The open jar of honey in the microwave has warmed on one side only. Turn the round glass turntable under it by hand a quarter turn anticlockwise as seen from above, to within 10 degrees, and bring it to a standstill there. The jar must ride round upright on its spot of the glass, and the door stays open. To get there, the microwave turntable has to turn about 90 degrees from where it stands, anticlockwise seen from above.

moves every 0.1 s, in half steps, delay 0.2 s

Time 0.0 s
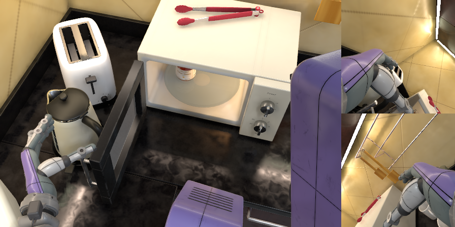C553 R622655384414504550550488586096t515488623i521606624m504606625r487607622e644710285 L450654354557503582582499443096t515512623i521394624m504394625r487393622e473699248

hold
Lt507496501i500497499m500499500
Lt537474501i501491496m500491499r500496499
Lt557443487i503475486m500478495r499487495
Lt549419466i505470479m500462483r497472485
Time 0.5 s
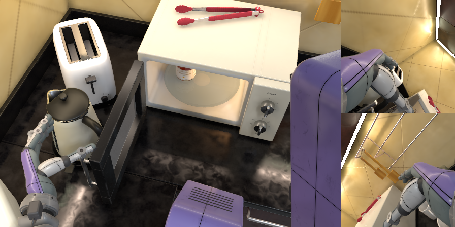C553 R622655384414504550550488586096t515488623i521606624m504606625r487607622e644710285 L450654354557503582582499443096t520509624i521393624m504393625r487393622e473699248

Lt509414454i504473478m500465480r496470480
Lt485441465i503485485m501479484
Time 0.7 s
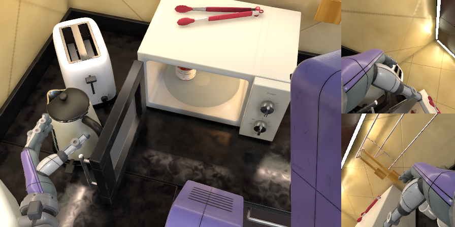C553 R622655384414504550550488586096t515488623i521606624m504606625r487607622e644710285 L450654354557503582582499443081t566473618i523378616m504376622r487383618e473699248

Lt479471484i501495495m501492492r498491492
Lt488491496i499500500m500500499
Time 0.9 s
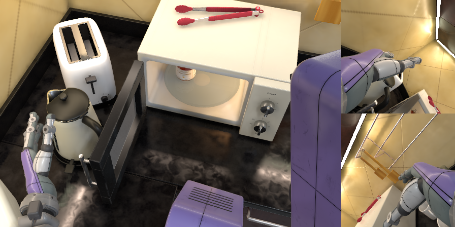C553 R622655384414504550550488586096t515488623i521606624m504606625r487607622e644710285 L450654354557503582582499443044t576415584i526363604m504351607r484362604e473699248

Lt495506505i493523517m499525516r500511509
Lt492521512i491557526m499575515r502552521
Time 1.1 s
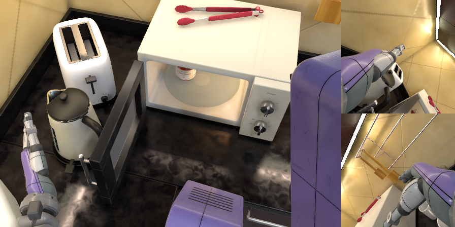C553 R622655384414504550550488586096t515488623i521606624m504606625r487607622e644710285 L450654354557503582582499443030t561400576i526361602m505349606r483357600e473699248

Lt484535511i493577518m501599479r506591498
Lt472543500i498559504m503571453r507584458
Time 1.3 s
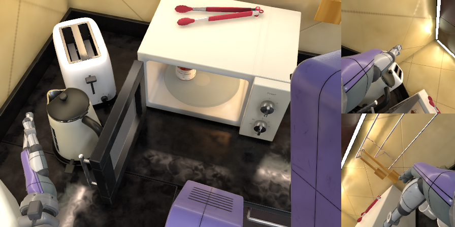C553 R622655384414504550550488586096t515488623i521606624m504606625r487607622e644710285 L450654354557503582582499443017t557403581i521377615m504366619r483365607e473699248

Lt472537493i500530497m502529460r504545450
Lt482521494i500508498m501505485
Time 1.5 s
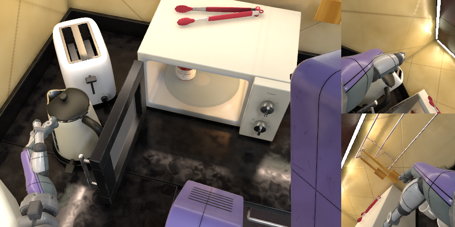C553 R622655384414504550550488586096t515488623i521606624m504606625r487607622e644710285 L450654354557503582582499443000t546425588i516431629m505444606r488435612e473699248

Lt491510496i500503499m500502493r500501492
Lt498502498i501504499m500500495r500500495
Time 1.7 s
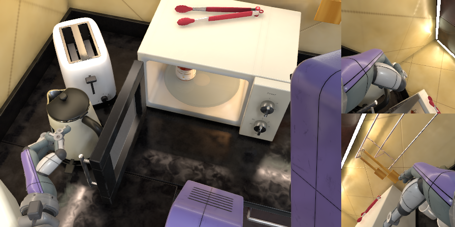C553 R622655384414504550550488586096t515488623i521606624m504606625r487607622e644710285 L450654354557503582582499443000t528450584i516446626m506456580r490460573e473699248

R500498500 Lt498502499i500503499
R500494500e514488492 L500502500t499501499
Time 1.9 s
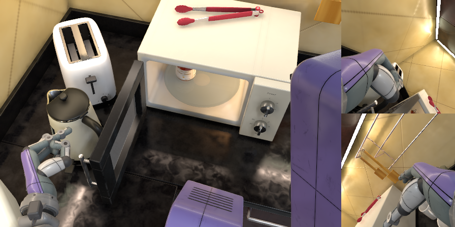C553 R622655384414504550550488586096t515488623i521606624m504606625r487607622e644710285 L450654354557503582582499443000t523455581i517450625m506456577r490460569e473699248

R500488500e522476487 Lt498501499i500501500e506496500
R501482498e521470485 Le511494500
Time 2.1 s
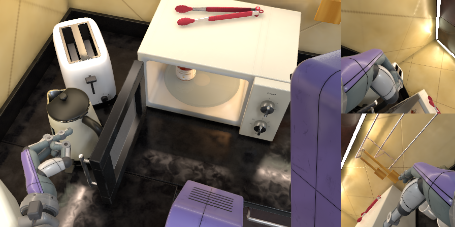C553 R622655384414504550550488586096t515488623i521606624m504606625r487607622e645709285 L450654354557503582582499443000t522456581i517452625m506456575r490460566e473699248

R500478500e518464486 Le513492501
R498474499e518462488 Le516490502
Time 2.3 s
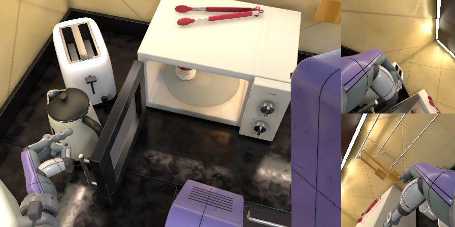C553 R622653384414504550550488586096t515488623i521606624m504606625r487607622e648706283 L450654354557503582582499443000t521456580i517452625m506456575r490460566e474698248

R500468500e517456490 Le518488503
R500464500e514454491 Le521486502
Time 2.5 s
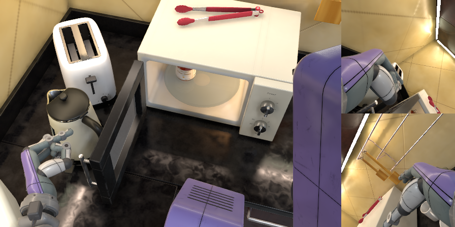C553 R622651384414504550550488586096t515488623i521606624m504606625r487607622e650702282 L450654354557502582582499443000t521456580i517453624m506456575r490460566e476697248

R500462500e513450490 Le523482502
R500460500e513448490 Le525482503
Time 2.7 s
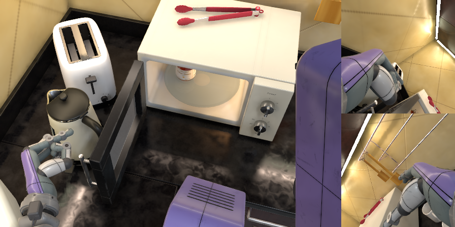C553 R622647384414504550550488586096t515488623i521606624m504606625r487607622e651697281 L450654354557502582582499443000t521456580i517453624m506456575r490460566e478696248

R500456500e513446490 Le526480504
R500456500e512446492 L500502500e525478503
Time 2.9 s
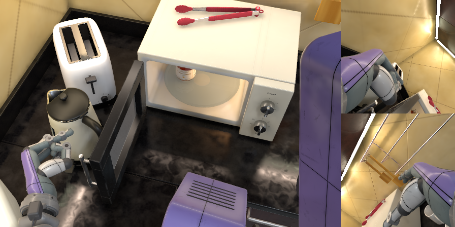C553 R622643384414504550550488586096t515488623i521606624m504606625r487607622e653691280 L450654354557502582582499443000t521456580i517453624m506456575r490460566e481694249

R500456500e511446494 Le525478503
R500456500e511446494 Le524478505
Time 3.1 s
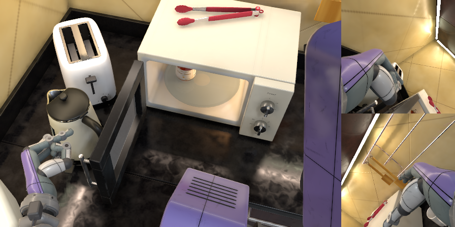C553 R622638384414504550550488586096t515488623i521606624m504606625r487607622e654685280 L450654354557502582582499443000t521456580i517453624m506456575r490460566e483692249

R502454501e509446493 Le524476505
R500456500e507448492 Le524474505
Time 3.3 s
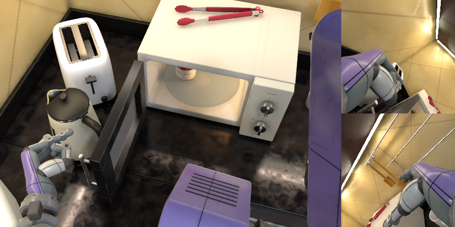C553 R621633384414504550550488586096t515488623i521606624m504606625r487607622e655680279 L450654354557502582582499443000t521456580i517453624m506456575r490460566e486689250

R500458500e506448491 Le525474508
R500462500e506448490 L500500500e523474507
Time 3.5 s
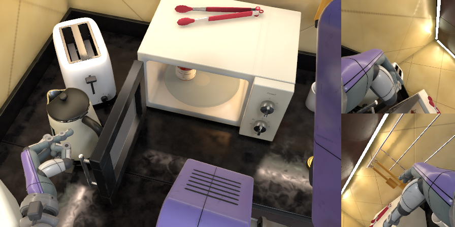C553 R622628384414504550550488586096t515488623i521606624m504606625r487607622e656674278 L450655354557502582582499443000t521456580i517453624m506456575r490460566e488687250

R500470500e506454490 Le519476505
R500472500e506460491 Le516478504
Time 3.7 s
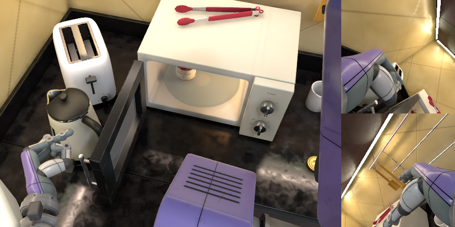C553 R622624384414504550550488586096t515488623i521606624m504606625r487607622e657669278 L450654354557502582582499443000t521456580i517453624m506456575r490460566e491684251

R500476500e505466493 L500498500e511482504
R500482500e507472494 L500498500e509486504
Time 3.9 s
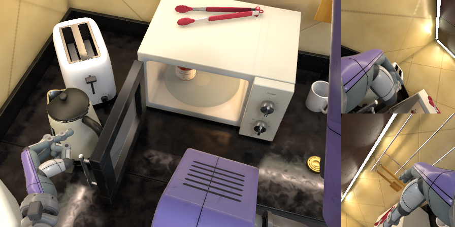C553 R622621384414504550550488586096t515488623i521606624m504606625r487607622e657665277 L450655354557502582582499443000t521456580i517453624m506456575r490460566e493682252

R500488500e507478494 Le506490502
Re506484496
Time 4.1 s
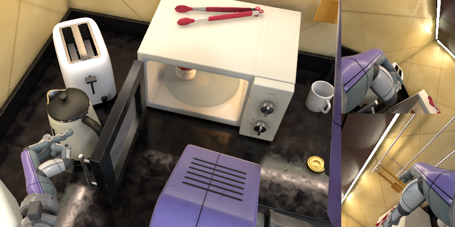C553 R622618384414504550550488586096t515488623i521606624m504606625r487607622e658661276 L450654354557502582582499443000t521456580i517453624m506456575r490460566e494680252

hold
R502500501
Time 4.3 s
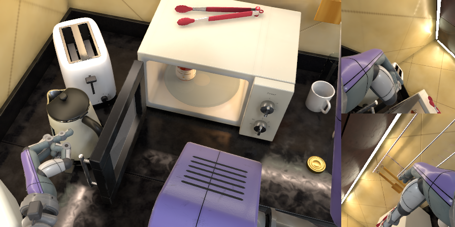C553 R622617384414504550550488586096t515488623i521606624m504606625r487607622e658660275 L450654354557503582582499443000t521456580i517453624m506456575r490460566e494680252

hold
hold
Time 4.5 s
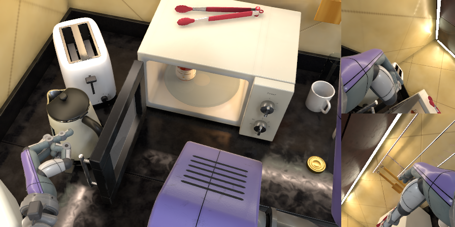C553 R622618384414504550550488586096t515488623i521606624m504606625r487607622e658660275 L450655354557503582582499443000t521456580i517453624m506456575r490460566e494680252

hold
L503496503499500502500
L505492509498502506500e481490488
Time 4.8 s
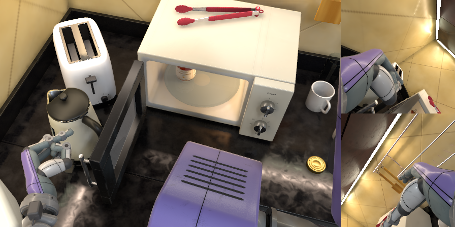C553 R622618384414504550550488586096t515488623i521606624m504606625r487607622e658659275 L450654354557503582582499443000t521456580i517453624m506456575r490460566e494680252

L510486517497506512500e464482482
L516482524497508518500e459482490
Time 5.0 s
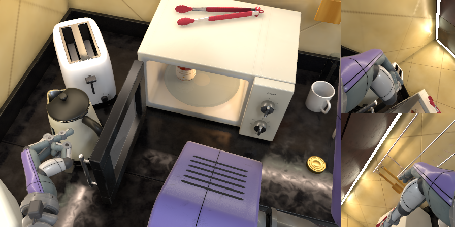C553 R622618384414504550550488586096t515488623i521606624m504606625r487607622e658659275 L451654355557504582582500443000t521456580i517453624m506456575r490460566e493679252

L526476532495510524500e455488504
L534474539493512528500
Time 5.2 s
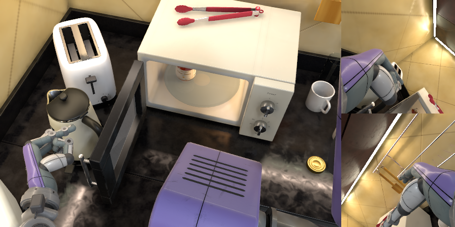C553 R622617384414504550550488586096t515488623i521606624m504606625r487607622e658659275 L452652357559509580580504440000t521456580i517453624m506456575r490460566e489677250

L541474544494512532500
L544478545496512533500
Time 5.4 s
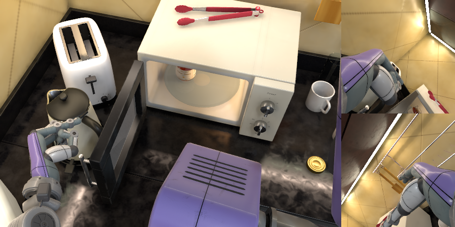C553 R622618384414504550550488586096t515488623i521606624m504606625r487607622e658659275 L456650361561516577577510437000t521456580i517453624m506456575r490460566e484676252

L548482547498512533500
L554488549498514533500
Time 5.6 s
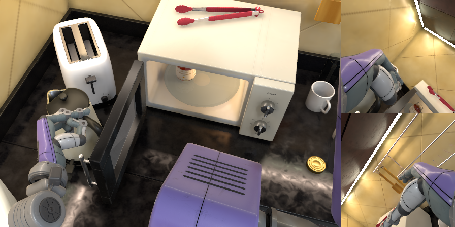C553 R622617384414504550550488586096t515488623i521606624m504606625r487607622e658659275 L461648365562525574572518433000t521456580i517453624m506456575r490460566e479675254

L557494546498514533500
L560498545499512534500
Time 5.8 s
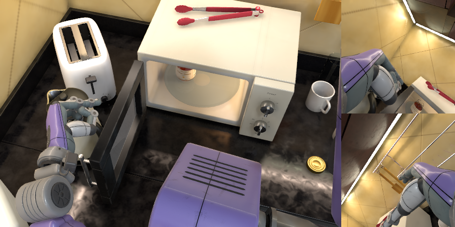C553 R622617384414504550550488586096t515488623i521606624m504606625r487607622e658659275 L466647370562533571566526430000t521456580i517453624m506456575r490460566e475675258

L560502543502510533500
L565506543504512534500
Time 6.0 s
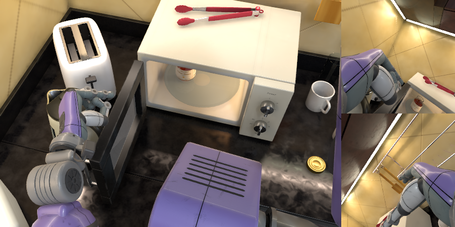C553 R622617384414504550550488586096t515488623i521606624m504606625r487607622e658659275 L472647375561541568559533427000t521456580i517453624m506456575r490460566e472676262

L567510542504512534500
L569514538506508533500
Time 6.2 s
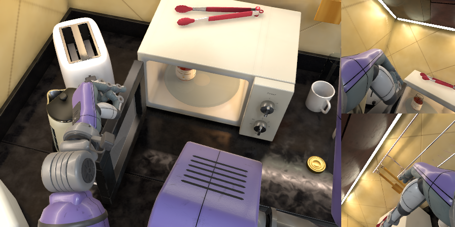C553 R622617384414504551550488586096t515488623i521606624m504606625r487607622e658659275 L479648379558548566552541425000t521456580i517453624m506456575r490460566e470677267

L570520534506504533500
R500500500 L571528532506502533500
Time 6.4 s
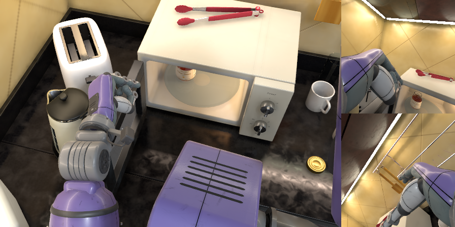C553 R622617384414504551550488586096t515488623i521606624m504606625r487607622e658659275 L486650383554553565544548424000t521456580i517453624m506456575r490460566e471678271

L569538532506500533500
L567548531506500533500
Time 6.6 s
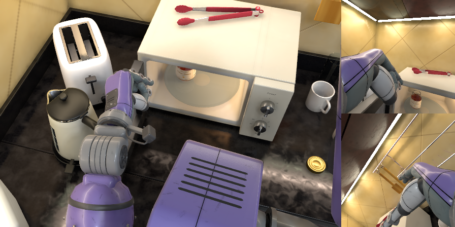C553 R622617384414504551550488586096t515488623i521606624m504606625r487607622e658659275 L493653387548558566537555425000t521456580i517453624m506456575r490460566e474681275

L560560532506500533500
L551570533507502531500e524508505
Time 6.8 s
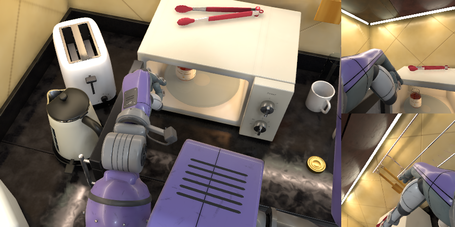C553 R622617384414504551550488586096t515488623i521606624m504606625r487607622e658659275 L500658390541561568530561427000t521456580i517453624m506456575r490460566e480684277

L538580534506502528500
L525586536504502527500e502502505
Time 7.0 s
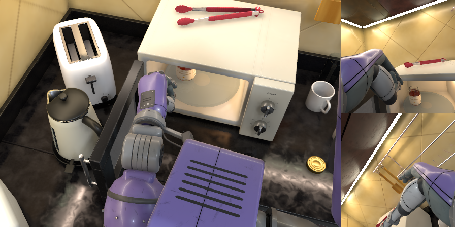C553 R622617384414504551550488586096t515488623i521606624m504606625r487607622e658659275 L505665394534564569523566428000t521456580i517453624m506456575r490460566e484685278

L517586534502500522500e501502509
L508576529502500516500
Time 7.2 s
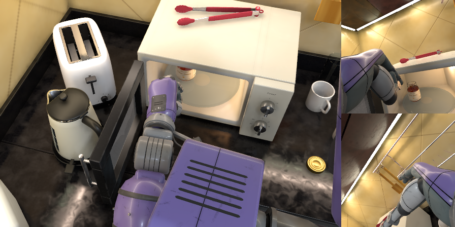C553 R622617384414504550550488586096t515488623i521606624m504606625r487607622e658659275 L508674398528566570515569429000t521456580i517453624m506456575r490460566e485685278

L501564524502498512500
L499552519503498510500
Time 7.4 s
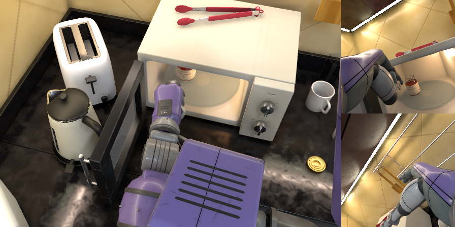C553 R622617384414504550550488586096t515488623i521606624m504606625r487607622e658659275 L509682401524567571511570430000t521456580i517453624m506456575r490460566e485686279

L499534513502498507500
L500520506500498504500
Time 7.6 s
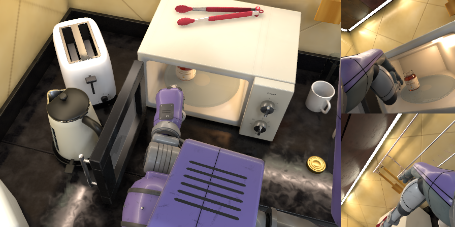C553 R622617384414504550550488586096t515488623i521606624m504606625r487607622e658659275 L509688403521567571509571430000t521456580i517453624m506456575r490460566e487686280

L501510503
hold
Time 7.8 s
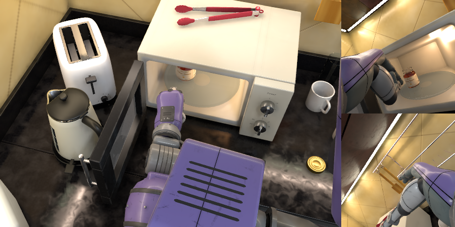C553 R622617384414504550550488586096t515488623i521606624m504606625r487607622e658659275 L509690404519567572508572431000t521456580i517453624m506456575r490460566e488687280

hold
hold
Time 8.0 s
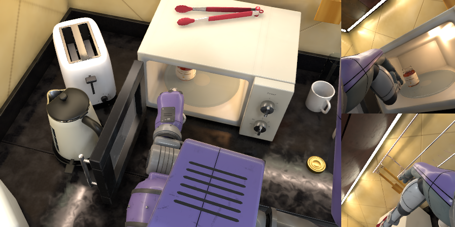C553 R622617384414504550550488586096t515488623i521606624m504606625r487607622e658659275 L509691404519567572508572431000t521456580i517453624m506456575r490460566e488687280

L499504514500500506500
L499510534497502514500
L503520557493504523500
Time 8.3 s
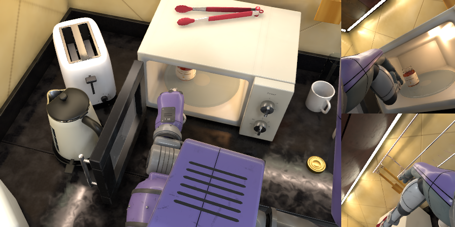C553 R622617384414504550550488586096t515488623i521606624m504606625r487607622e658659275 L509691404519567572508572431000t521456580i517453624m506456575r490460566e488687281

L506528573493504529500
L507536576492504531500
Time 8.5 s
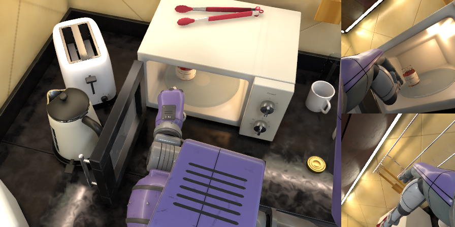C553 R622617384414504550550488586096t515488623i521606624m504606625r487607622e658659275 L509692409515569571503571430000t521456580i517453624m506456575r490460566e487687287

L506540567492504531500
L504540545493504528500
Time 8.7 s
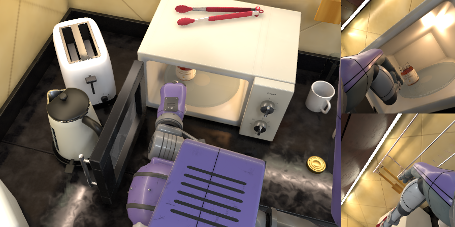C553 R622617384414504550550488586096t515488623i521606624m504606625r487607622e658659275 L509696416508572569494569428000t521456580i517453624m506456575r490460566e487687296

L502538522495504519500
L501532509
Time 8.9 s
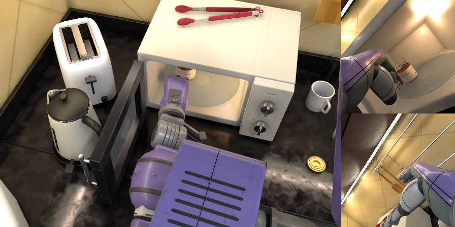C553 R622617384414504551550488586096t515488623i521606624m504606625r487607622e658659275 L509700423501575566486566426000t521456580i517453624m506456575r490460566e487686302

L501524503
L502516501
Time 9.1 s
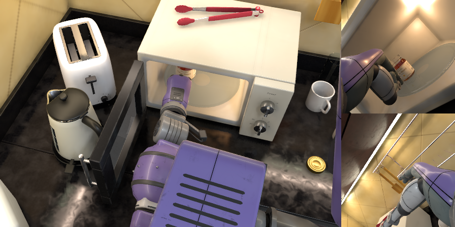C553 R622617384414504550550488586096t515488623i521606624m504606625r487607622e658659275 L509704425497576565481563425000t521456580i517453624m506456575r490460566e487686303

L500512500
L500506500
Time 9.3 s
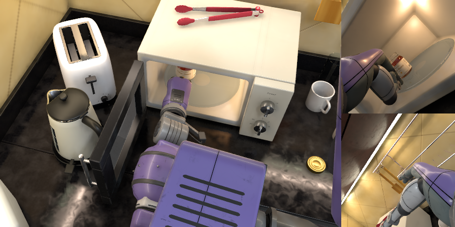C553 R622617384414504550550488586096t515488623i521606624m504606625r487607622e658659275 L510706425497576565480563425000t521456580i517453624m506456575r490460566e488686303

hold
hold
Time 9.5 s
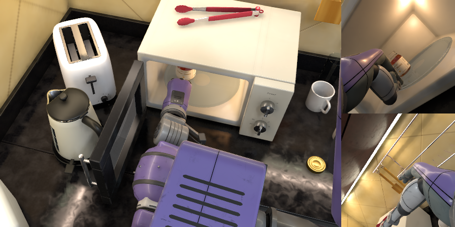C553 R622617384414504550550488586096t515488623i521606624m504606625r487607622e658659275 L510707425497576565480563425000t521456580i517453624m506456575r490460566e488686303

L503502497
L507504494
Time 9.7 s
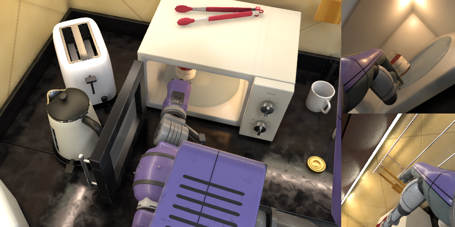C553 R622617384414504550550488586096t515488623i521606624m504606625r487607622e658659275 L510707425497576565481563425000t521456580i517453624m506456575r490460566e488686303

L513504488502502501500i500498501
L519502484502504501500
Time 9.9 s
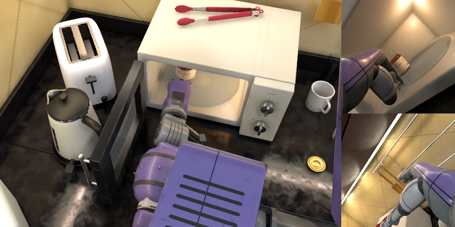C553 R622617384414504550550488586096t515488623i521606624m504606625r487607622e658659275 L510708424497576565481563425000t521456580i517453624m506456575r490460566e489686303

L530502479502506501500
L537502478503508499500
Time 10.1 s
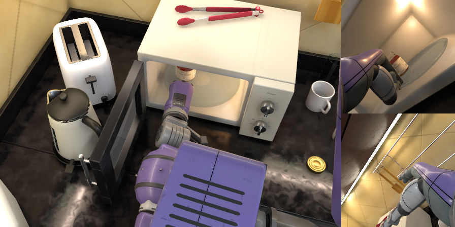C553 R622617384414504550550488586096t515488623i521606624m504606625r487607622e658659275 L512708423498575566479564426000t521456580i517451625m506456575r490460566e489687301

L544500481503508499500i500501500
L547500484503508499500
